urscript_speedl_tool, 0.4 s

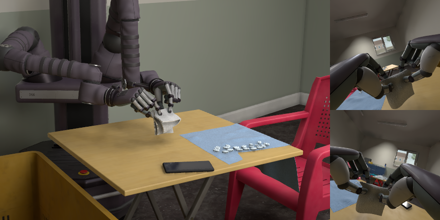R -25 504 1821, 78 62 -8, 52 -71 -48, 0, tips 14 29 139, 14 52 143, 7 37 66, -9 36 57, -23 36 52. L 14 505 1863, 15 63 -76, -52 71 48, 1, tips 19 -27 140, 15 -51 141, 7 -37 65, -9 -37 57, -23 -36 51. Camera 613, 0 26 97, 100 -1 0

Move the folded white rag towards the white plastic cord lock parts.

speedl(in_tool([0.072, 0.113, 0.154, -0.15, -0.17, 0.10]), a=5) # right
rq_move(255) # right
set_thumb([0.000, 0.000, 0.000]) # right
set_index([0.000, 0.000, 0.000]) # right
set_middle([0.000, 0.000, 0.000]) # right
set_ring([0.000, 0.000, 0.000]) # right
set_little([0.000, 0.000, 0.000]) # right
speedl(in_tool([-0.169, -0.122, 0.035, -0.01, 0.19, 0.17]), a=5) # left
rq_move(255) # left
set_thumb([0.000, 0.000, 0.000]) # left
set_index([0.000, 0.000, 0.000]) # left
set_middle([0.000, 0.000, 0.000]) # left
set_ring([0.000, 0.000, 0.000]) # left
set_little([0.000, 0.000, 0.000]) # left
